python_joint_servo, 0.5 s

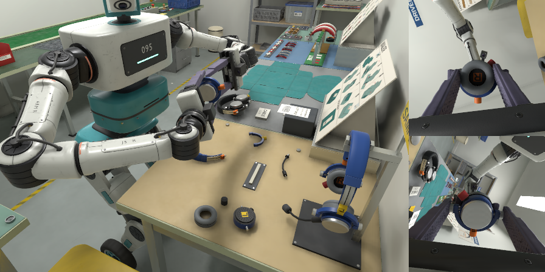R joints 72 51 -78 99 -12 64 -19, 381 -25 264, -35 94 0, -31 -11 95, 95. L joints 55 57 -58 121 -35 39 -168, 370 0 264, -5 -100 -7, 18 6 -98, 61. Torso joints 287. Base. Camera 746 -636 592, -43 71 -56, 86 52 -1
right.servo_j([1.255, 0.895, -1.354, 1.728, -0.203, 1.115, -0.330])
right.gripper.move(0.095)
left.servo_j([0.952, 1.002, -1.004, 2.104, -0.613, 0.686, -2.937])
left.gripper.move(0.061)
torso.move(0.287)
base.move(0.000, 0.000, 0.000)

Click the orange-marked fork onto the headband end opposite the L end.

right.servo_j([1.255, 0.895, -1.355, 1.728, -0.204, 1.114, -0.331])
right.gripper.move(0.056)
left.servo_j([0.907, 1.010, -0.952, 2.101, -0.621, 0.717, -2.933])
left.gripper.move(0.076)
torso.move(0.288)
